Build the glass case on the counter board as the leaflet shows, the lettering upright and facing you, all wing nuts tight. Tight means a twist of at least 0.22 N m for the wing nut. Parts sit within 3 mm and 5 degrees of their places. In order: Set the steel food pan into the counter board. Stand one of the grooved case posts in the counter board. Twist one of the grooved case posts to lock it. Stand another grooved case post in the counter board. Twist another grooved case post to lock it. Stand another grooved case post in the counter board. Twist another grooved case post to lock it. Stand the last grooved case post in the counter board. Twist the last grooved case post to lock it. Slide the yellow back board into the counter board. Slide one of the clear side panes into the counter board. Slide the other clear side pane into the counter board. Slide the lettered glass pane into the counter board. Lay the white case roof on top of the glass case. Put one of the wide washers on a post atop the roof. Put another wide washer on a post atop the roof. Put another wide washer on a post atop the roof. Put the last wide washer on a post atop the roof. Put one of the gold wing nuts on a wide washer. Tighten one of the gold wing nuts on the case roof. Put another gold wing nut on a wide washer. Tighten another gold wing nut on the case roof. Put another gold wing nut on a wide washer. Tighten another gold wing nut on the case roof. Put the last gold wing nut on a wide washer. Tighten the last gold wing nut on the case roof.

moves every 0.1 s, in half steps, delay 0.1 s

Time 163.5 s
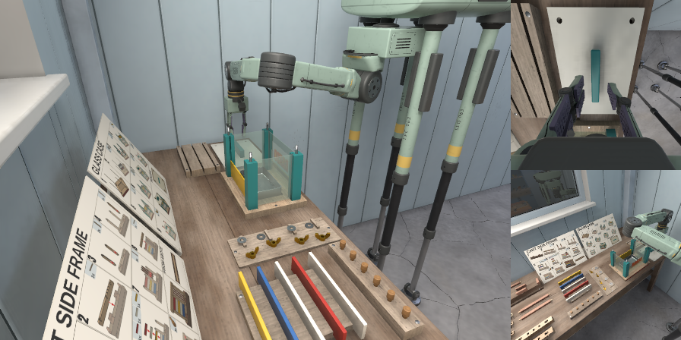C527 R482607549500600500594500535040e516534466

hold
hold
R499512498
R499526498
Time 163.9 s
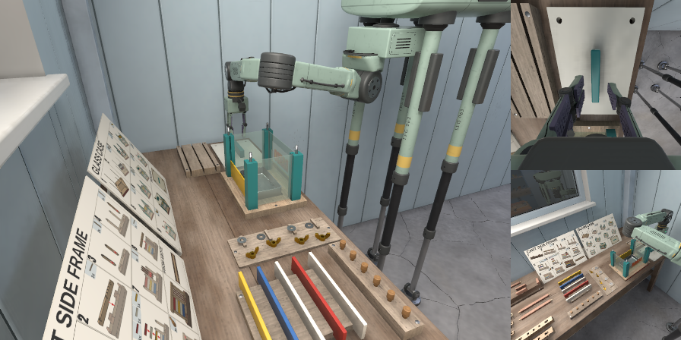C527 R482608549500600500594500535040e516534466

R501544497
R501554497e494526501
R501552497e496520500
R500540500e497516499
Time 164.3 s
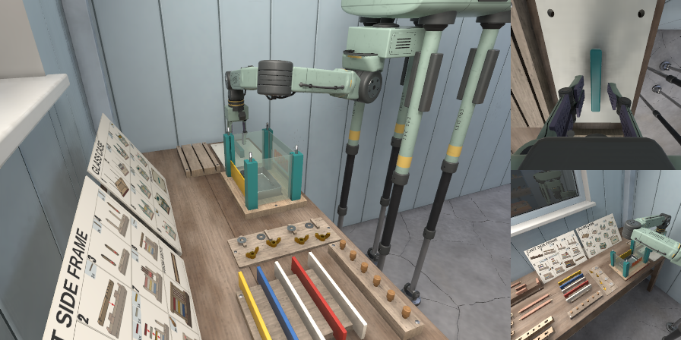C527 R482617548500600500594500535040e515538466

R500526500e497514502
R500516500e498508501
R500508500
hold
